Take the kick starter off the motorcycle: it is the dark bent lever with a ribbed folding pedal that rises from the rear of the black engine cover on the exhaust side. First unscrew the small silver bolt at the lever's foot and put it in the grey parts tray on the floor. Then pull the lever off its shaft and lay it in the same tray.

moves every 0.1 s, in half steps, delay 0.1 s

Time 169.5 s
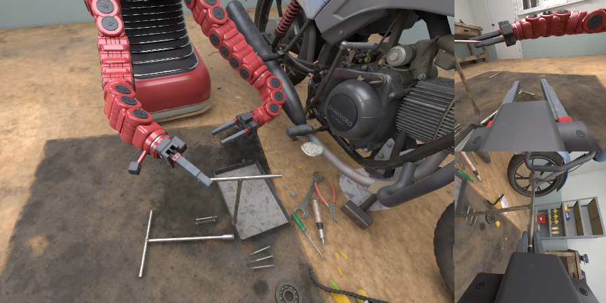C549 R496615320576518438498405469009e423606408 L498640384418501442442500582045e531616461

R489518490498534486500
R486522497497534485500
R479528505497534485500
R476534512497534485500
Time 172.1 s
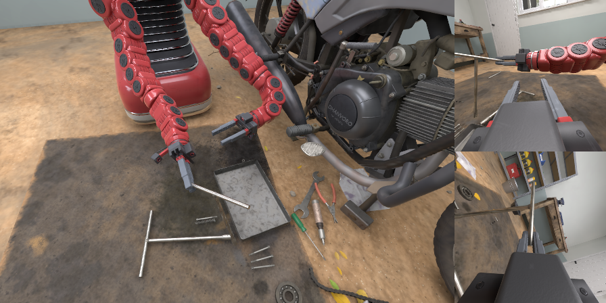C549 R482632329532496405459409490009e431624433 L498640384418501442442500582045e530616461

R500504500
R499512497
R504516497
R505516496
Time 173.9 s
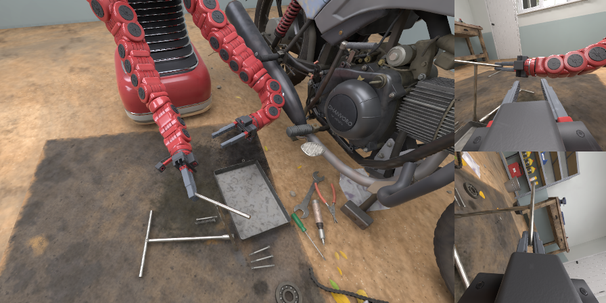C549 R483642327532496405459409490009e436628432 L498644384418501442442500582045e530620461

hold
R495496502500502496500
R491496500501502494500
R485500494505504489500 L500496500
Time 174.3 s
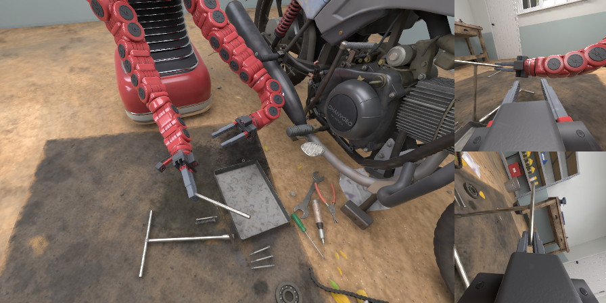C549 R483642327531496405459409490009e436628432 L497644384418501442442500582045e531620461

R479502489507508486500
R472508485512510481500
R465512484515512479500
R461514484517512475500
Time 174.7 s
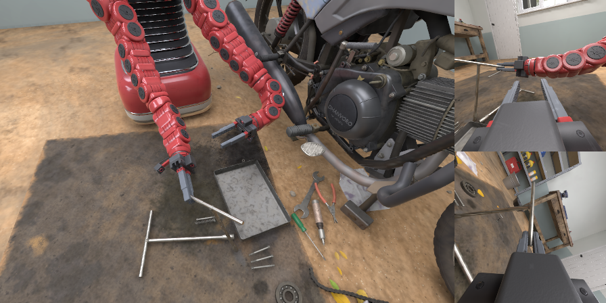C549 R480643325527499404452413487009e436628431 L498643384418501442442500582045e531619461

R461516484517514475500
R461518484518514473500
R462518487518514473500
R464520491518512473500
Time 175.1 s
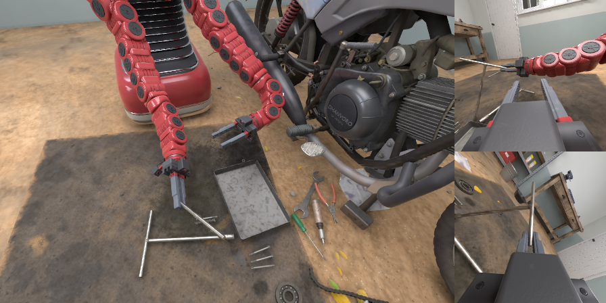C549 R473647322520508402439423482009e436626430 L498643384418501442442500582045e531619461

R461522489517512475500
R463528492517512475500
R463530492517514475500
R468530497518514473500
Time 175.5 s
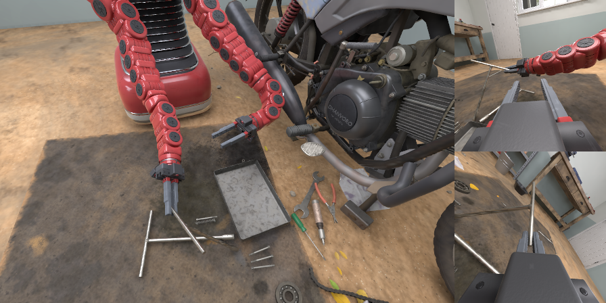C549 R465653319513518403425437478009e436622428 L498643384418501442442500582045e531619461

R470530498518514473500
R471532499518512473500
R470534498517512475500
R472534502519512476500
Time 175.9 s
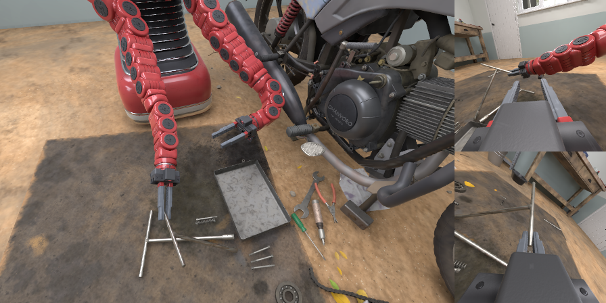C549 R461659319509527404416451478009e437620427 L498643384418501442442500582045e531619461

R476534503519514476500
R478536507519514476500
R477540506517514475500
R480538508519512476500
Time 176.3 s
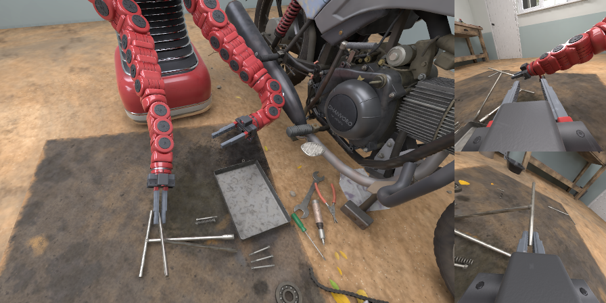C549 R456667319506538408408467480009e437617424 L498643384418501442442500582045e531619461

R481538511519512476500
R482538513519512476500
R484542514517512475500
R490540515518512478500
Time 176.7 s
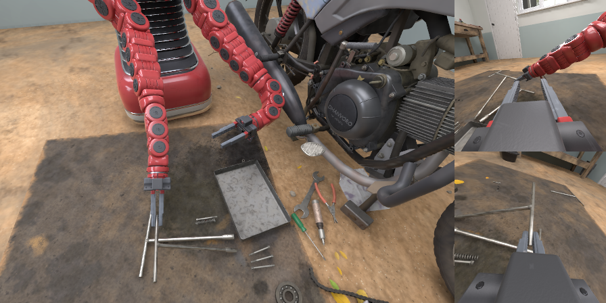C549 R452675321506549413403484485009e437615421 L498643384418501442442500582045e531619461

R490538515518512478500
R492536516518512478500
R492534516515510479500
R494528515514508482500
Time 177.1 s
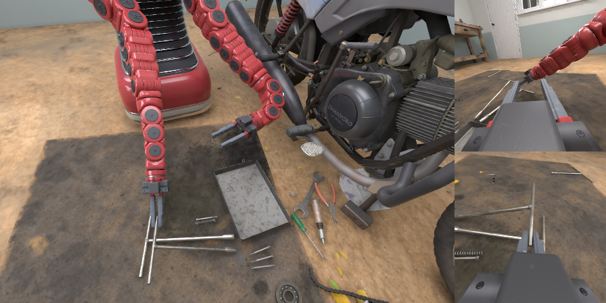C549 R450683323507558419400500491009e436613418 L498643384418501442442500582045e531619461

R498522513509506487500
R500514509507504490500
R499508506505504496500
hold
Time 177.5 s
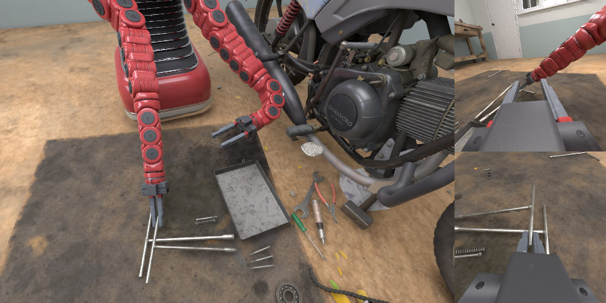C549 R450688326509564423401511497009e435612416 L498643384418501442442500582045e531619461

hold
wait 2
R500496500499500502500
R501498498
hold
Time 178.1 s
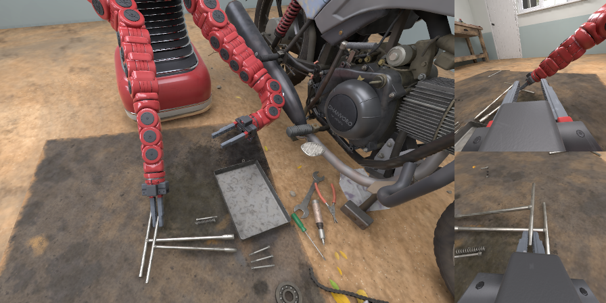C549 R450688326509564424401510498009e435612415 L498643384418501442442500582045e531619461

hold
hold
hold
R499500502501500498500
R500504504502502496500
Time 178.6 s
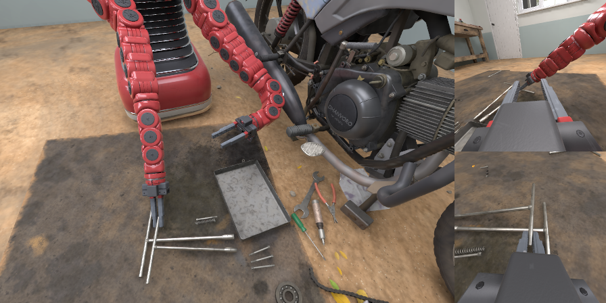C549 R450689326508565424401510498009e435612415 L498643384418501442442500582045e531619461

R499508506503502495500
R500508509504504493500
R500508509505504494500
R501508507505504494500
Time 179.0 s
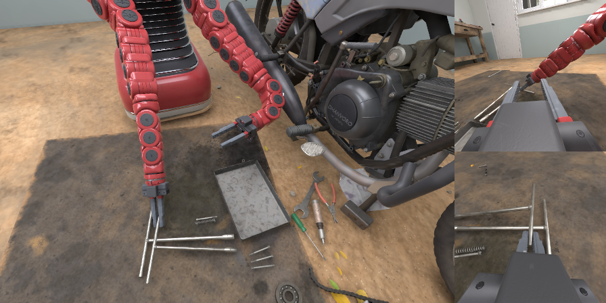C549 R450690327509566425401513500009e435612414 L498643384418501442442500582045e531619461

R501510507505504494500
R501510507504504493500
R498508508504504493500
R501506507504502493500
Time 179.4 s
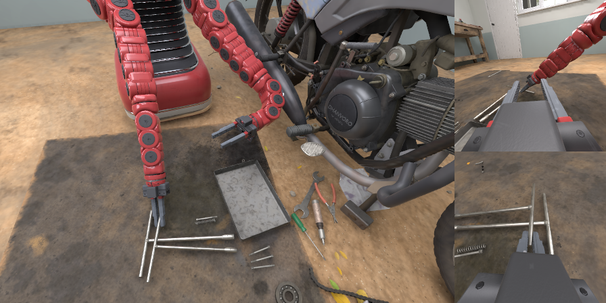C549 R450693328510569428402518503009e434611413 L498643384418501442442500582045e531619461

R501506507504502493500
R501506507504502493500
R503506508504504493500
R501506507504504493500
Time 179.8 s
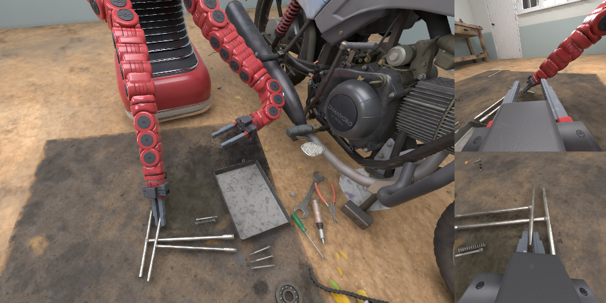C549 R450695330512571430403522506009e433611412 L498643384418501442442500582045e531619461

R501506507503502495500
R501506507503502495500
R501506507503502495500
R500506509
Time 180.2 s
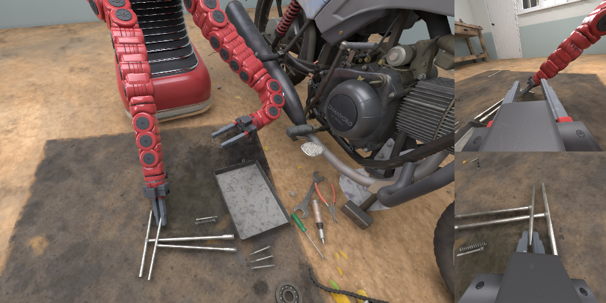C549 R450696330513572431404525508009e433612411 L498643384418501442442500582045e531619461

R499496502498500499500
hold
hold
hold
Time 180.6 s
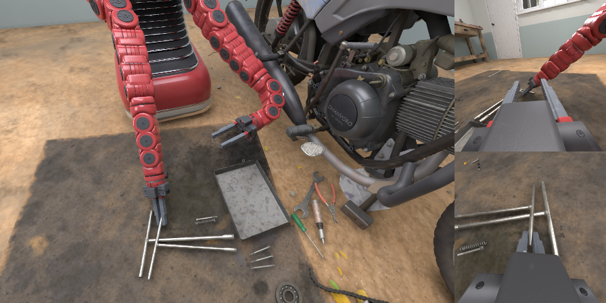C549 R450697331514571431404526508009e433612412 L498643384418501442442500582045e531619461

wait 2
R500496500498500499515
R500496500500500500500
hold
R500498500
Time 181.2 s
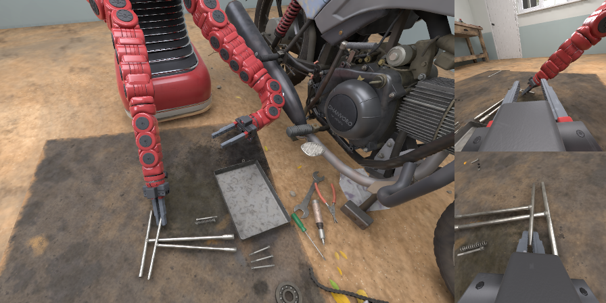C549 R450697331514571431404526508015e432612412 L498643384418501442442500582045e531619461

hold
R500498504
R500496509
R501494521499498502500
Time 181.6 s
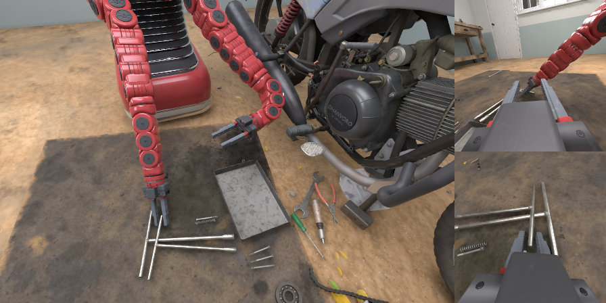C549 R451697331514571431404526508024e432612412 L498643384418501442442500582045e531619461

R502492530497496505500
R502490535497492510500
R501492534495488513500
R500492527494486517500
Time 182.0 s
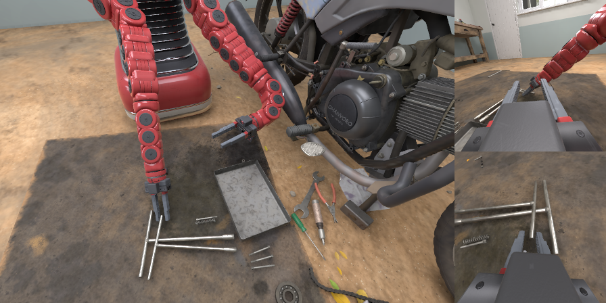C549 R451696335514571431403524505024e436612417 L498643384418501442442500582045e531619461

R500494522493484519500
R500494518493482519500
R498496517493482519500
R497496514494484517500
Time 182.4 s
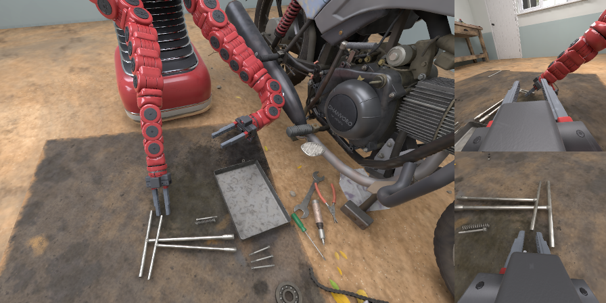C549 R451695340513570429401513494024e438613424 L498643384418501442442500582045e531619461

R497498514494486515500
R497496510496488512500
R499496506497492510500
R500498504
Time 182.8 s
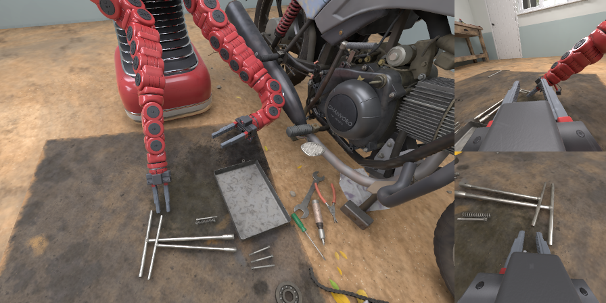C549 R450695342513568428401502484024e438614428 L498643384418501442442500582045e531619461

hold
hold
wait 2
R498498499500500500476
hold
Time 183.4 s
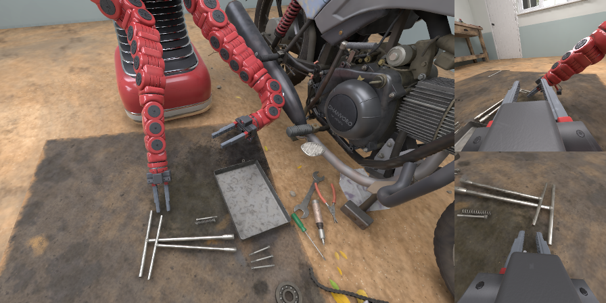C549 R450695343512568428401500483024e438614429 L498643384418501442442500582045e531619461

hold
hold
hold
R500498500498500499500
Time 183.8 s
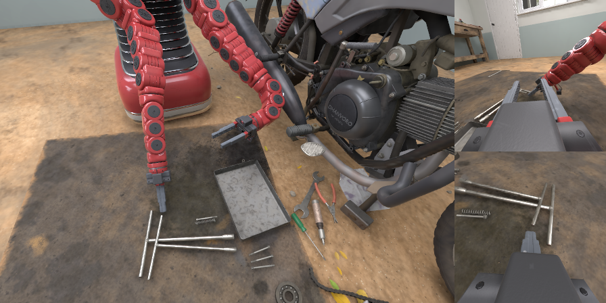C549 R450695342512568428401500483000e438614428 L498643384418501442442500582045e531619461

R501498498496500498500
R500500491
R499500484
R496500478497498501500
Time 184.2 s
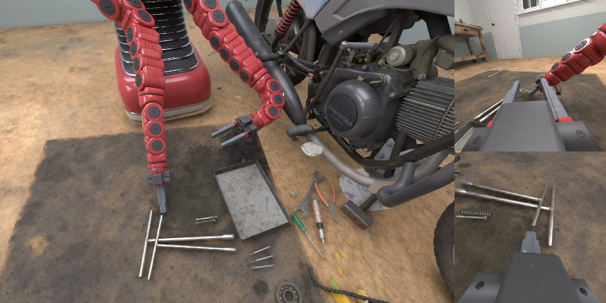C549 R450695341513567427401500483000e437616428 L498643384418501442442500582045e531619461

R492498476497496501500
R489500477500492500500
R489498474500492500500
R490500475500492500500
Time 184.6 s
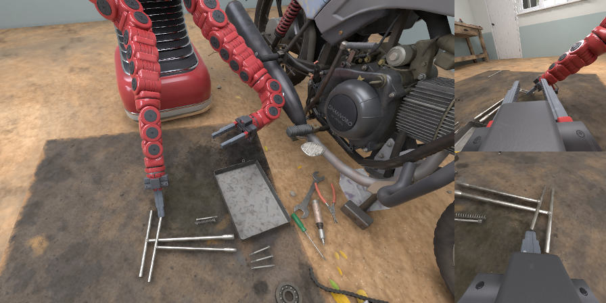C549 R448696336515567427402499479000e433617423 L498643384418501442442500582045e531619461

R492502476498492499500
R489502477501492498500
R491502478501492498500
R490500475500492500500
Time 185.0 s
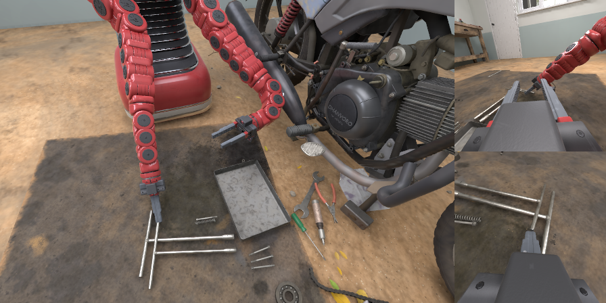C549 R447697333518567428403500475000e430618420 L498643384418501442442500582045e531619461

R493500474500492500500
R493498474498494499500
R494496477498494499500
R496496482
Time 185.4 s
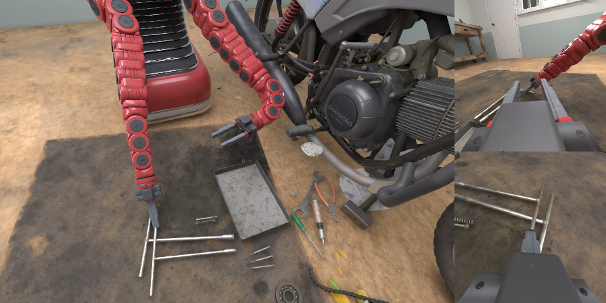C549 R446697328521567429404500471000e425618414 L498643384418501442442500582045e531619461

R497496487500496500500
R498496495
R498498499
hold
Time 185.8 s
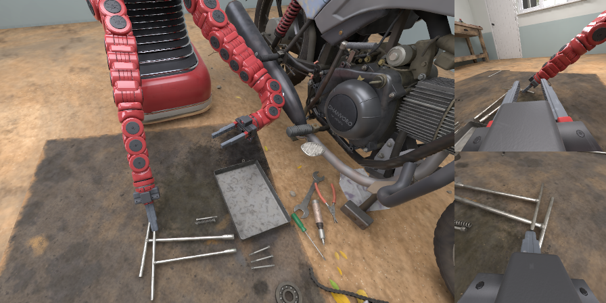C549 R446697326523567429405499469000e422618411 L498643384418501442442500582045e531619461

hold
hold
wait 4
R498498513
R496494521
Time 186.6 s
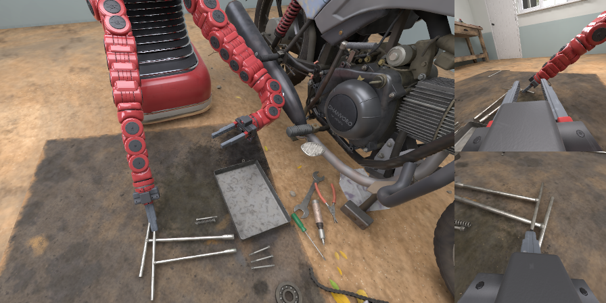C549 R445697326523567429405500469000e422618411 L498643384418501442442500582045e531619461

R494476524496502498500
R494452517493504496500
R494432504487504495500
R488424489484506496500
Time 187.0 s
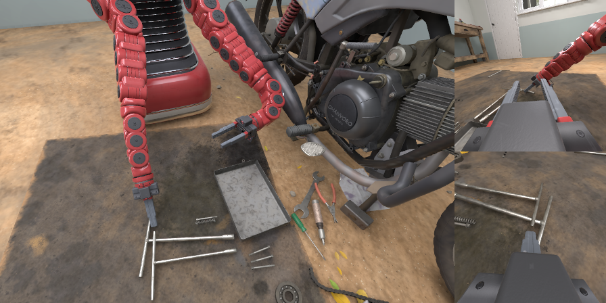C549 R444694329523566428405500470000e425618417 L498643384418501442442500582045e531619461

R486422475484506496500
R483428467486506497500e497478501
R482438466487506498500e495484493
R481448470488504496500e492486494
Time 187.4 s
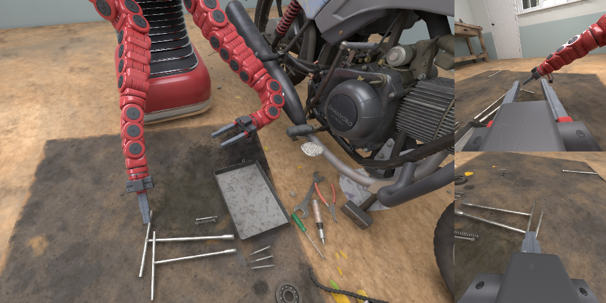C549 R441681326522558422404500473000e424614422 L498643384418501442442500582045e531619460

R486460479e491490495
R489472486495502497500e493496496
R497484492e496498498
Re498502499
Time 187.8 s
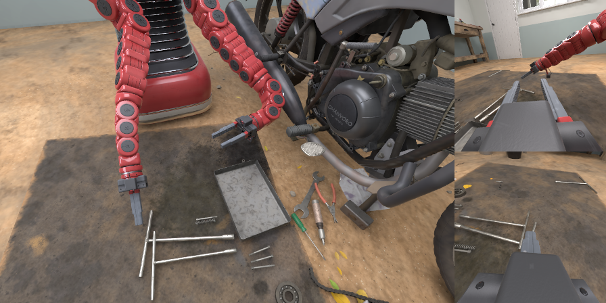C549 R439673321521554418403500475000e423612421 L498643384418501442442500582045e531619461

hold
hold
hold
R499494502 L499494502e502492496
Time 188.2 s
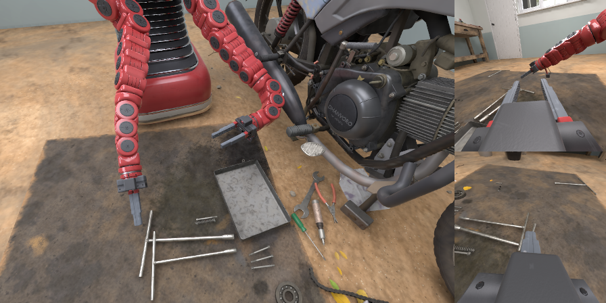C549 R439672321521553418403500475000e423612420 L498643384418501442442500582045e531620461

R499484502e500488500 L499482502e502480496
R500466500e500470500 L500464500e502464496
R500448500e503454499 L500446500e498462504
R500438500e504444500 L499438502e494462508
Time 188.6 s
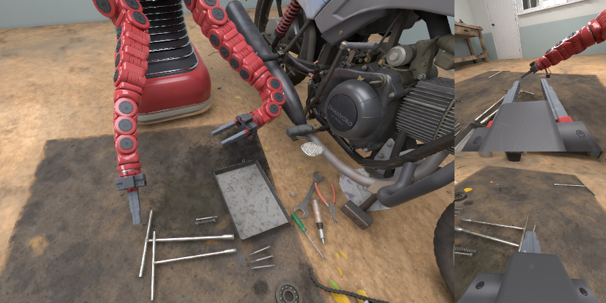C549 R439669321521553418403500475000e423609421 L498640384418501442442500582045e531617461

R499444502e504448500 L499444502e496460507
R500450500e503454499 L497450501e500454500
R500452500e500456500 L498452499e502450496
R500450500e500456500 L499450502e501450498
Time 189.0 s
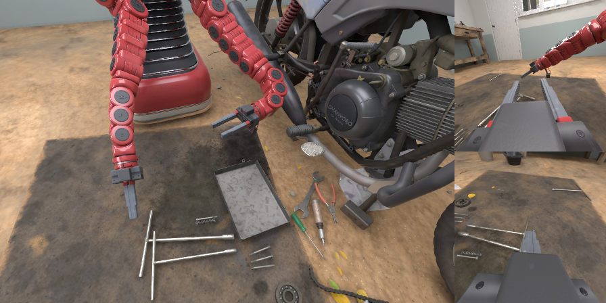C549 R439659321521553418403500476000e424599421 L498630384418501442442500582045e530610462

R499454502e500460500 L499454502e503446495
R499468502e496470498 L499468502e508444488
Re495488497
R500496500
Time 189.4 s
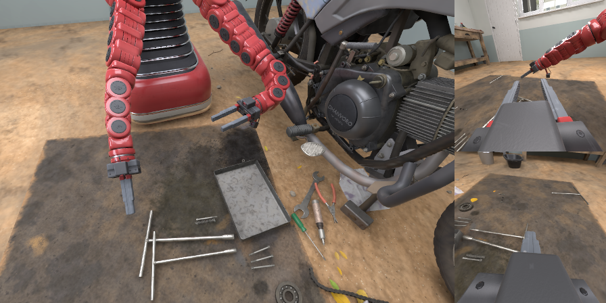C549 R439652321521553418403500475000e423592421 L498623384418501442442500582045e530601461

hold
hold
hold
hold
L497502496502500496460
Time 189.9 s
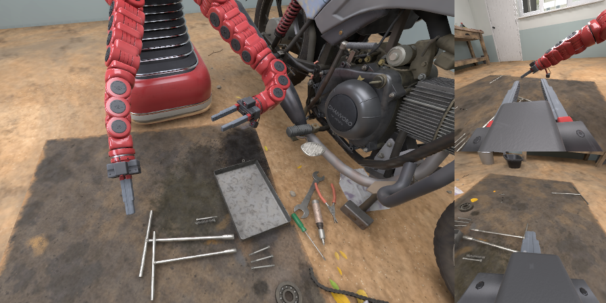C549 R439652321521553418403500475000e423592421 L498623384418501442442500582045e531599461

L495510488507500490460
L488522476514500482460
L483534467520500474472
L482542460524500470500
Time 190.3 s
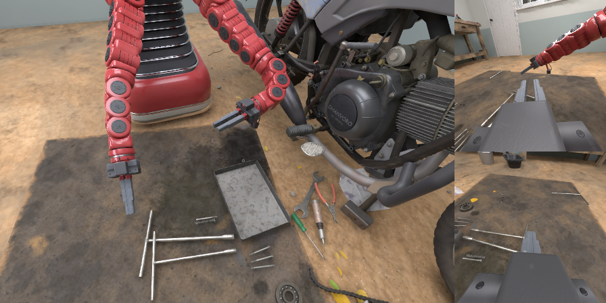C549 R439652321521553418403500475000e423592421 L496626381419510443442500582006e529599460

L486542457526498466500
L495542453525496464500
L501542454525494461500
L512538450521490459500
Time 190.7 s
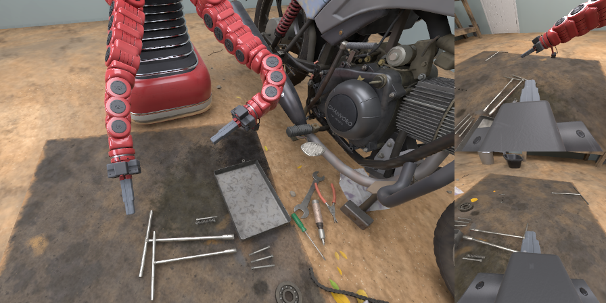C549 R439652321521553418403500475000e423592421 L494634373424536446442498581000e525595453

L519534449518488460500
L524526449516486459500
L533522449513482457500
L537512449510480458500
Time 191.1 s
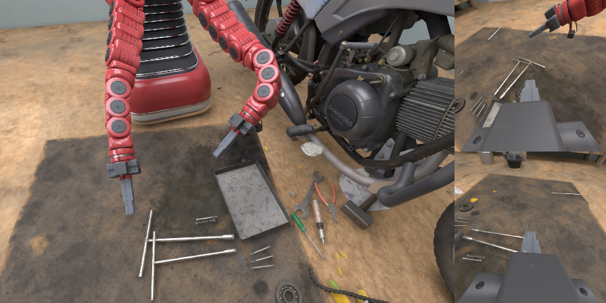C549 R439652321521553418403500475000e423592421 L499641362443562447436506576000e517587443

L542506449508480459500
L548498450505478460500
L550492451503478459500e452470466
L555484454500476460500e449468472
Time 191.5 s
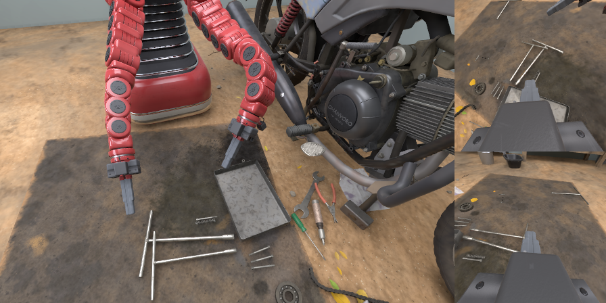C549 R439652321521553418403500475000e423592421 L506642354464575444430518569000e511583438

L556478457498476461500e449470472
L559476463496474460500e447476475
L558476471496474460500
L561472477496474460500
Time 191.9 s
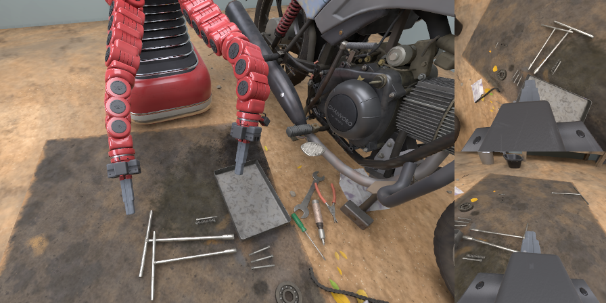C549 R439652321521553418403500475000e423591421 L518638346495579440427539557000e500577432

L562470484497472462500
L564472494497472462500
L565472504497472462500
L565482518501472462500
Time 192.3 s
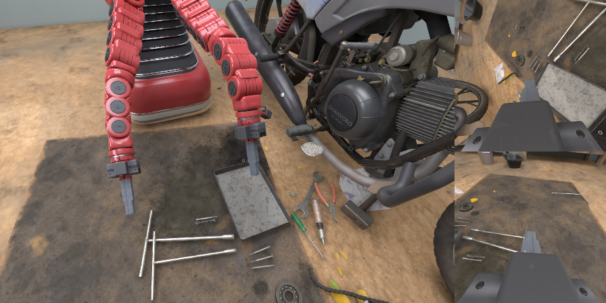C549 R439652321521553418403500475000e423591421 L529633344523576440430556544000e491573430

L567486527501472462500
L565496544505472464500
L568500555507470465500
L569504567509470464500
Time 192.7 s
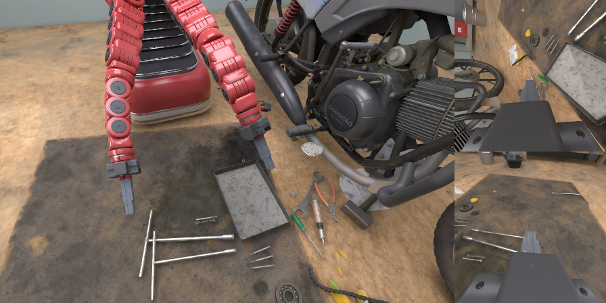C549 R439652321521553418403500475000e423591421 L540632349546570446436569535000e486571429

L568510578511470465500
L565512587513470466500
L566514595515468467500
L561514601516470468500
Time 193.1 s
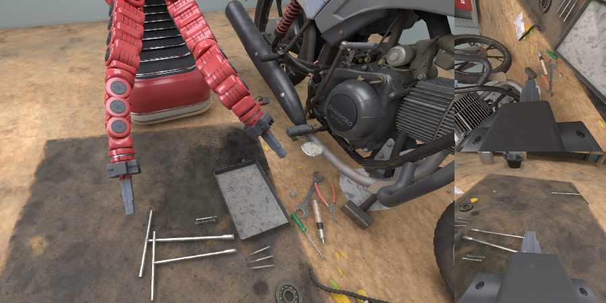C549 R439652321521553418403500475000e423591421 L552633362569561461446579529000e484582434

L558514606518470469500
L554510611518472469500
L552512614520472470500
L544508617520472470500
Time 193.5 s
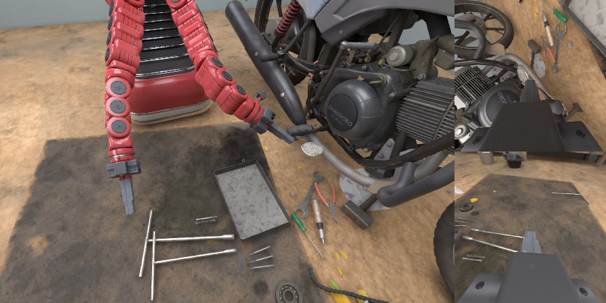C549 R439652321521553418403500475000e423591421 L562636381585549481457586530000e484592439

L539502617521472468500
L535498621521472468500
L528494617521474468500
L522492619521476468500
